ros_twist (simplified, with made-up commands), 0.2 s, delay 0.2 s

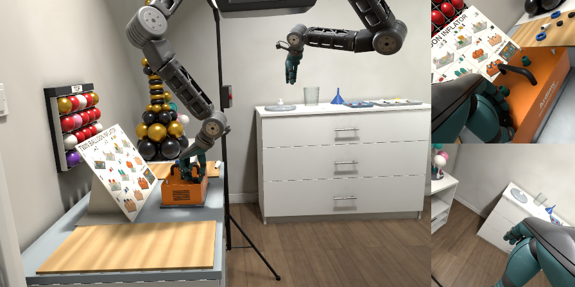R 370 -139 394, 0 0 -100, 100 -1 0, 96, tips 15 -12 123, 21 106 124, 4 106 125, -13 107 122. L -114 266 105, -1 0 -100, -45 -89 1, 29, tips 15 -25 124, 24 -69 125, 6 -69 125, -10 -40 66. Base. Camera -1239 100 476, 97 7 -22, 6 -100 -6

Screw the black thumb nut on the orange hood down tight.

right_twist: {linear: {x: 0.000, y: 0.000, z: 0.000}, angular: {x: 0.00, y: 0.00, z: 0.00}}
right_gripper: {position: 0.096}
right_thumb: {thumb_x: 0.000, thumb_y: 0.000, thumb_z: 0.000}
right_index: {index_x: 0.000, index_y: 0.000, index_z: 0.000}
right_middle: {middle_x: 0.000, middle_y: 0.000, middle_z: 0.000}
right_ring: {ring_x: 0.000, ring_y: 0.000, ring_z: 0.000}
left_twist: {linear: {x: -0.004, y: 0.000, z: 0.000}, angular: {x: 0.01, y: 0.02, z: 1.70}}
left_gripper: {position: 0.020}
left_thumb: {thumb_x: 0.000, thumb_y: 0.014, thumb_z: 0.001}
left_index: {index_x: 0.000, index_y: 0.018, index_z: 0.000}
left_middle: {middle_x: 0.000, middle_y: 0.019, middle_z: 0.000}
left_ring: {ring_x: 0.000, ring_y: 0.000, ring_z: 0.000}
cmd_vel: {linear: {x: 0.000, y: 0.000}, angular: {z: 0.00}}
